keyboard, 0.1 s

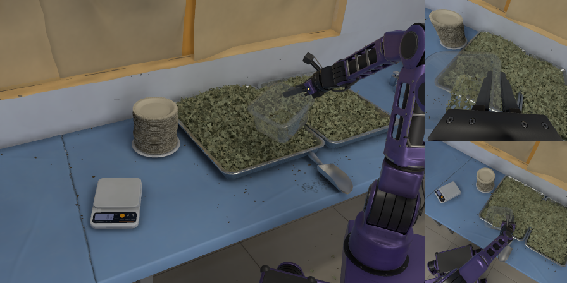R 281 729 1369, -49 61 62, 69 -16 70, 17. Camera 1001, 2 56 83, 100 -4 0

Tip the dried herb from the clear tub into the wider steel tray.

> a10 r11 w21 i3 q3 l2 x16
